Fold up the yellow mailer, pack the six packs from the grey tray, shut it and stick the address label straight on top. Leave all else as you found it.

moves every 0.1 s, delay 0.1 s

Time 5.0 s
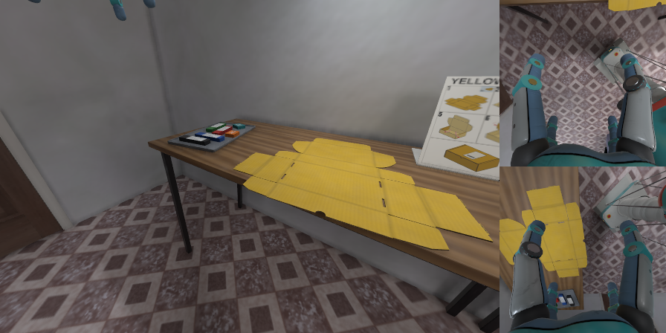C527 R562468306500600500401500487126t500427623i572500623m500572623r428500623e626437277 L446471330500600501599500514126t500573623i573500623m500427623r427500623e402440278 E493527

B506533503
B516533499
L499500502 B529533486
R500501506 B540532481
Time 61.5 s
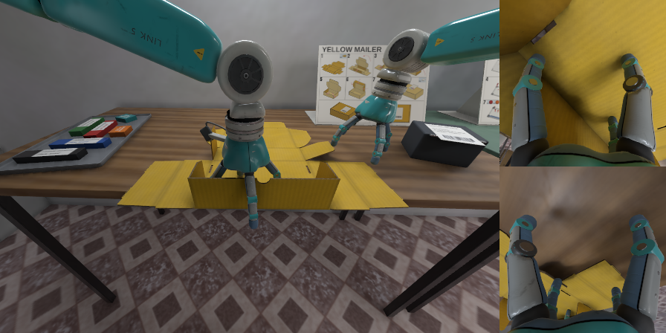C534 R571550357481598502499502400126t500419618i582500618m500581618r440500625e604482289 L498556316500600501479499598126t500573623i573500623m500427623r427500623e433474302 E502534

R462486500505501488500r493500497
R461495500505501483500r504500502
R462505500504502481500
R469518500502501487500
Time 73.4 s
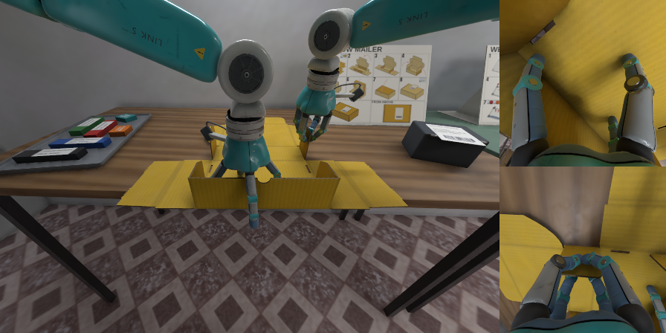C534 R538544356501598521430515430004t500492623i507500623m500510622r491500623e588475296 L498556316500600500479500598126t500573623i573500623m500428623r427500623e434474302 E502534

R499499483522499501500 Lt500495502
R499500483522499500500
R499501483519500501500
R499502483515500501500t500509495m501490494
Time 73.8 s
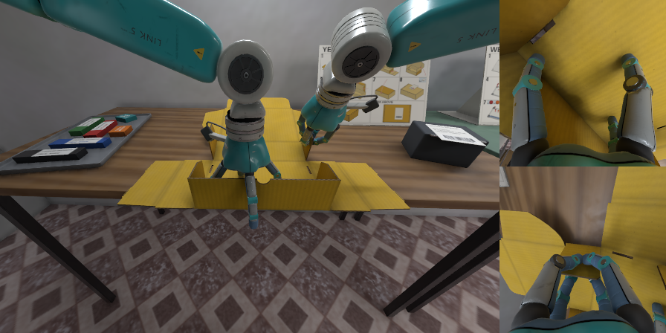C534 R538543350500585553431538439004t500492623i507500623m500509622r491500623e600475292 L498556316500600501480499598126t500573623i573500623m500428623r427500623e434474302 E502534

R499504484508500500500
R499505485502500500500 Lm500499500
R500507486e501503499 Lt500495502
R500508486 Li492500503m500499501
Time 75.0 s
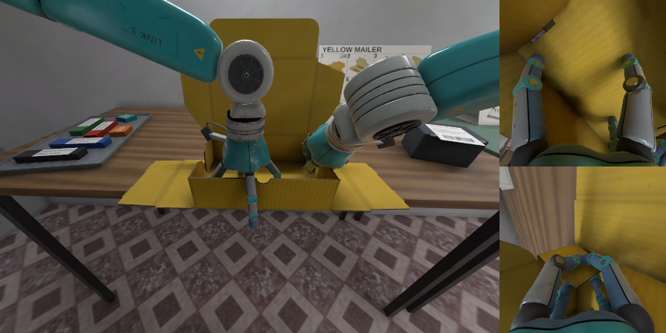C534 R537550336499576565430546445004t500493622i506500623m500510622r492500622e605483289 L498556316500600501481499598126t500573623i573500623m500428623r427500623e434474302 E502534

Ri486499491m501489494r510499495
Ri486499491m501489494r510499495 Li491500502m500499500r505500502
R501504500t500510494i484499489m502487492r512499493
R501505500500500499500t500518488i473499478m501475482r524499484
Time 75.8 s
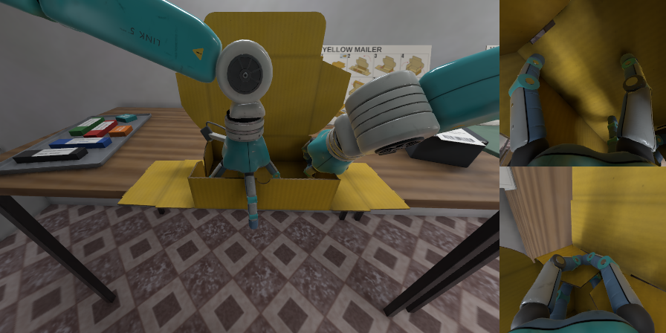C534 R538551336499573569430549448002t500494621i506500623m500509622r492500622e605485288 L498556316500600501481499598126t500573623i573500622m500427623r428500623e433474302 E502534

Rt501526478i462499459m501465465r535499467
Rt501526478i462499459m501465465r535499467
Rt501526478i462499459m501465465r535499468 Lr505500502
Rt501526478i462499459m501465465r535499468
R500503501501500500500t501526478i462499459m501464465r535499468e499499501
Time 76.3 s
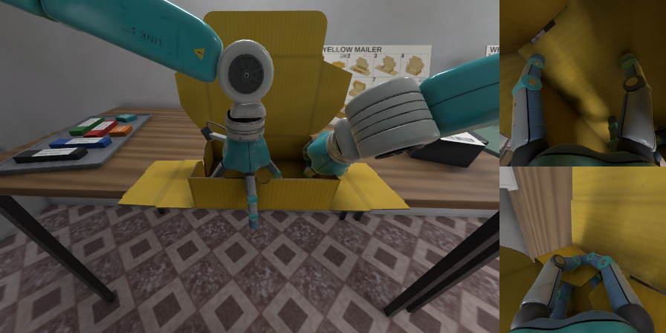C534 R538552336499572570430550448002t500494621i506500623m500509622r492500622e605486288 L498556316500600501481499598126t500573623i573500623m500427623r427500623e434474302 E502534

R500503500503500500500t501526479i462499459m501464465r535499468
R500503501504500499500t501526479i462499459m502464465r535499468e497499502
R500502501504500499500t501526479i462499459m502465465r535499468e496497503
Rt501526479i462499459m502465465r534499468e496496503
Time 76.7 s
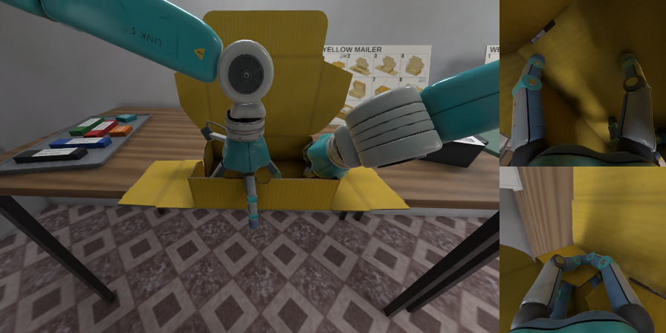C534 R538552336499568573430552451002t500494622i506500623m500509622r493500622e604486288 L498556316500600501481499598126t500573623i573500623m500427623r427500623e434474302 E502534

Rt501526479i462499459m502465465r534499468
Rt501526479i462499459m502465465r534499468
Rt501526479i462499459m502465465r534499468
Rt501526479i462499459m502465465r534499468 L498509500
Rt501526479i462499459m502465465r534499468 L498500500
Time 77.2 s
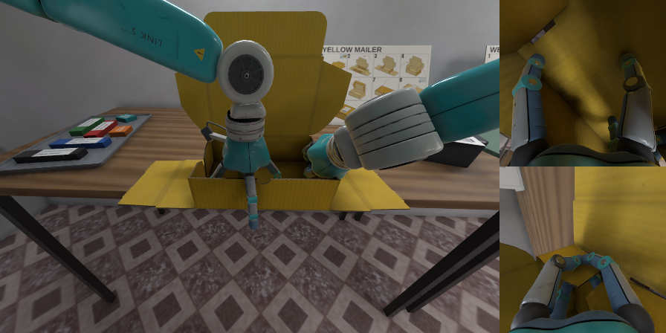C534 R538552336499568574430552451002t500494622i506500623m500509622r493500622e603484289 L498556316500600501481499598126t500573623i573500623m500427623r427500623e434474302 E502534

Rt501526479i462499458m502465465r534499468 L498488500498500500500
Rt501526479i462499458m502465465r534499468 L499476500499500500500t500497501r504500502
Rt501526479i462499458m502465465r534499468 L500469499t500502499i503500499r498500500
Rt501526479i462499458m502465465r534499468 L500469500501500500500t500504499i507500498r496500499
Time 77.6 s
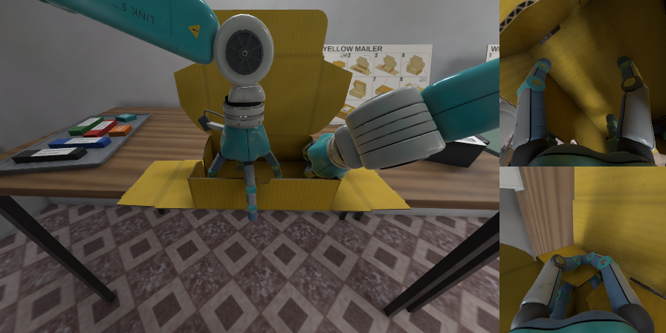C534 R537552335499568574430552451002t500494622i506500623m500509622r493500622e603484289 L498549316500600500481500598126t500569625i565500626m500427623r431500625e433471302 E502534

Rt501526479i462499458m502465465r534499469 L500471500t500504499
Rt501526479i462499458m502465465r534499469 L499480500t500502499i505500498r498500499
Rt501526479i462499458m502465465r534499469
Rt501526479i462499458m502465465r534499469
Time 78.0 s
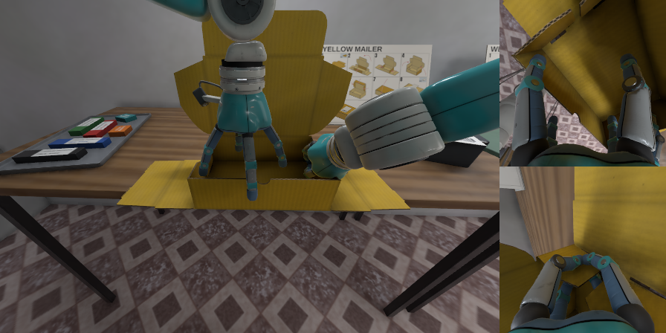C534 R537552335499568574430552451002t500494622i506500623m500509622r493500622e603484289 L498539316500600501480499598126t500573623i572500624m500427623r428500624e431464302 E502534

Rt501526479i462499458m502465465r534499469
Rt501526479i462499458m502465465r534499469 L500498499t500502499i503500499m500498499r498500499
Rt501526479i462499458m502465465r534499469 L494487498500499500500t500511493i511500493m500489493r489500493
Rt501526479i462499457m502465465r534499469 L485475497500497500500t500519487i519500487m500481487r481500487
Rt501526479i462499457m503465465r534499469 L470478496500494500500t500519486i520500486m500480486r480500486
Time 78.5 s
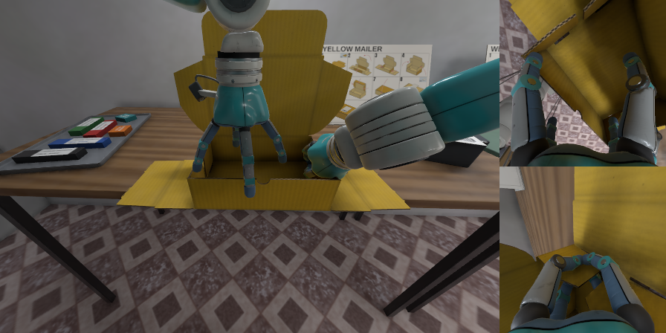C534 R537552335499568574430552451002t500494622i506500623m500509622r493500622e603484289 L496536315500600501479499598126t500578620i578500621m500423621r423500621e429462302 E502534

Rt501526479i462499457m503465464r534499469 L455489495500492500500
Rt501526479i462499457m503465464r534499469 L447497495500491500500
Rt501526479i462499457m503465465r534499470 L446499494500490500500i503500498
Rt501526479i462499457m503465465r533499470 L448500492500490500500
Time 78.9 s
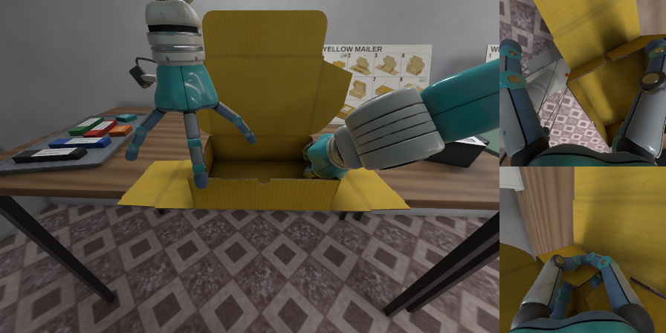C534 R537552335499568574430552451002t500494622i506500623m500509622r493500622e603484289 L476532313500600501467499594126t500594608i594500609m500408611r407500610e412457299 E502534

Rt501525479i462499457m503465465r533499470 L450503490501489500500e456494480
Rt501525479i462499457m503465465r533499470 L452511485505487500500m500497498
Rt501525479i461499457m503465465r533499470 L456519479508485499500
Rt501525479i461499456m503465464r533499470 L458523475509484498500m500497498
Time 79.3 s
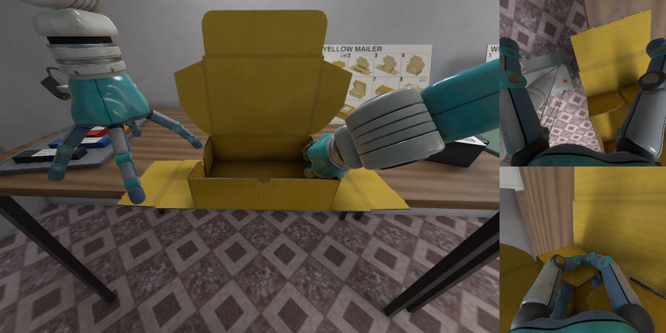C534 R537552335499568574430552451002t500494622i506500623m500509622r493500622e603484289 L454535308500600506450495587126t500595608i596500608m500407610r407500610e391455290 E502534

Rt501525479i461499456m503465464r533499470 L459524474509484498500
Rt501525479i461499456m503465464r533499470 L467527473509484498500
Rt502525479i461499456m503465464r533499470 L477530471510484498500
Rt502525479i461499456m503465464r533498470 L487535468510483497500e488536488
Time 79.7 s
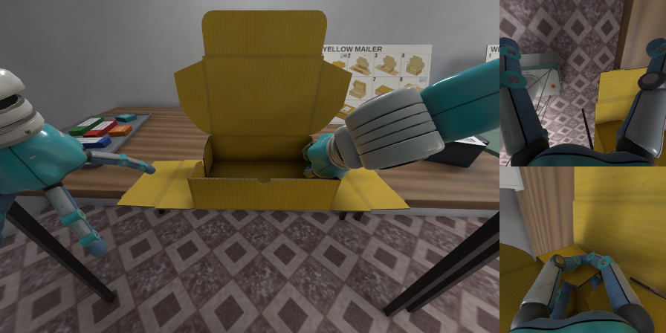C534 R537552335499568574430552451002t500494622i506500623m500509622r493500622e603484289 L439547296500598520430486570126t500595608i596500608m500405609r407500610e375461278 E502534

Rt502525479i461499456m503465464r533498470 L497538468509484496500e495548491
Rt502525480i461499456m503465465r533498471 L502526478506490497500e498539493
Rt502525480i461499456m503465465r533498471 L502508492503496498500
Rt502525480i461499456m503465465r533498471
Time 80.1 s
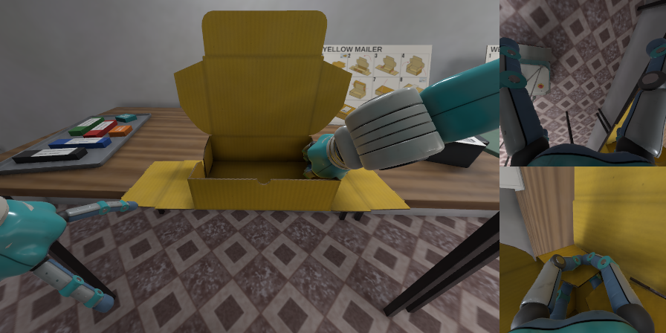C534 R537552335499568574430552451002t500494622i506500623m500509622r493500622e603484289 L437560285500595531418482554126t500595608i595500608m500405609r407500610e372478274 E502534

R501503501t502525480i461499456m503465465r533498471
Rt502525479i461499455m503465464r533498471
Rt502525479i461499455m503465464r533498471
Rt502525479i461499455m503465464r533498471
Rt502525479i461499455m503465464r533498471
Rt502525480i461499456m503465465r533498472
Rt502525480i461499456m503465465r532498472
Rt502525480i461499455m503465464r532498472
Rt502525480i461499455m503465464r532498472
Rt502525480i461499455m503465464r532498472 L500502499
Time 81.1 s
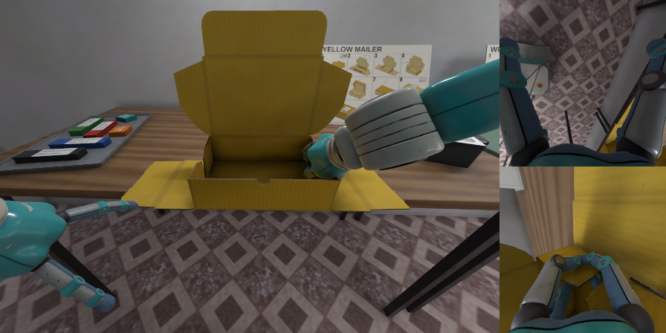C534 R537552335499568574430552451002t500494622i506500623m500509622r493500622e603484289 L437560286500595531418483554126t500595608i595500608m500405609r407500610e372479273 E502534

Rt502525480i461499455m503465464r532498472 L501510497500498500500e500516496
Rt502525480i461499455m503465464r532498472 L502518497e501526493
Rt502525480i461499455m503465464r532498472 L501521499e500527490
Rt502525480i461499455m504465465r532498473 L500518503e499522490
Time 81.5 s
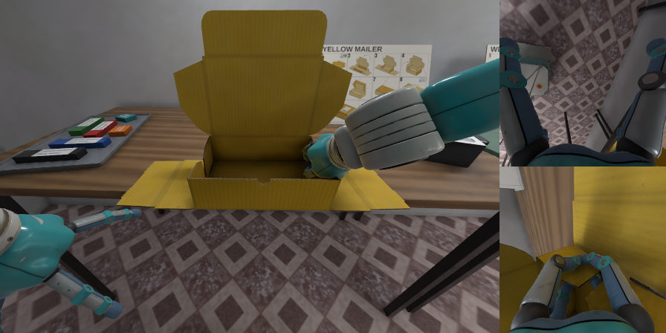C534 R537552335499568574430552451002t500494622i506500623m500509622r493500622e603484289 L437566285500595531417483553126t500595608i595500608m500405609r407500610e372484272 E502534

Rt502525480i461499454m504465464r532498472 L500512510e499515492
Rt502525480i461499454m504465464r532498472 L500506517e500508496
Rt502525480i461499454m504465464r532498473 L500502520
Rt502525480i461499454m504465464r532498473 L500496518
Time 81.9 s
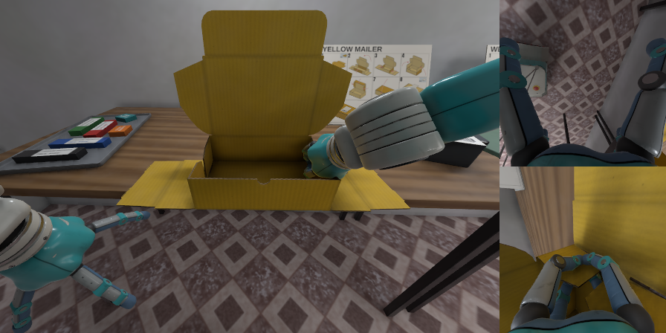C534 R537552335499568574430552451002t500494622i506500623m500509622r493500622e603484289 L437571290500595531417483553126t500595608i595500608m500405609r407500610e371491269 E502534

Rt502525480i461499454m504465464r532498473 L500485510
Rt502525480i461499454m504465464r532498473 L501477503499500500500r497500498
Rt502525480i461499454m504465464r532498473 L502473501498502501500
Rt502525480i461499454m504465464r531498473 L503473502496504501500r496500497
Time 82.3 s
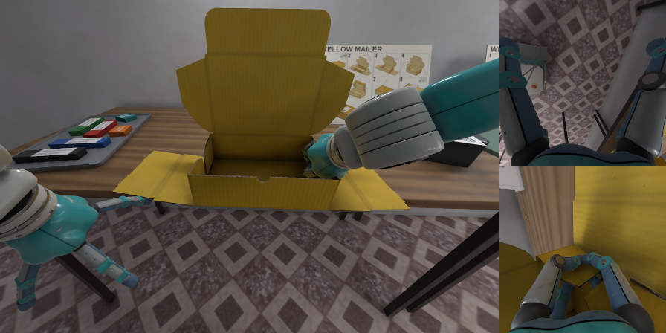C534 R538552335499568574430552451002t500494622i506500623m500509622r493500622e603484289 L438564294500595530417483553126t500594608i595500608m500405609r407500610e371487270 E502534

Rt502525480i461499454m504464464r531498474 L504474503493506501500e503476510
Rt502525480i461499454m504464464r531498474 L506475504492507502500
Rt502525480i461499454m504464464r531498474 L510477505491508502500r495500496
Rt502525480i461499454m504464464r531498474 L513479506490509501500
